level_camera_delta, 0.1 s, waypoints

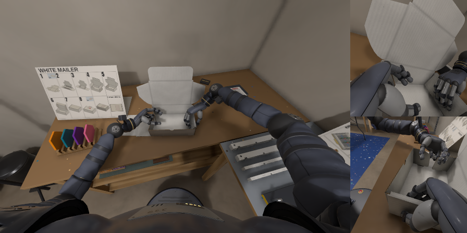R 100 545 363, -3 87 -50, -100 -4 0, 14, tips 16 35 123, 21 63 125, 4 65 125, -12 67 121, -27 68 109. L -88 511 391, 94 35 2, -2 10 -99, 46, tips 16 -16 125, 24 -77 125, 7 -77 125, -10 -41 64, -21 -39 58. Base. Head 1 52. Camera 586, 0 79 62, 100 0 0

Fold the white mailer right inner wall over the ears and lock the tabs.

R501499501500500501487t502525489i500485494m500494498r500499500l500498500 L500504500499500499499t499500500i500500500m499501500r500500500l500500500 B500500500 E501498
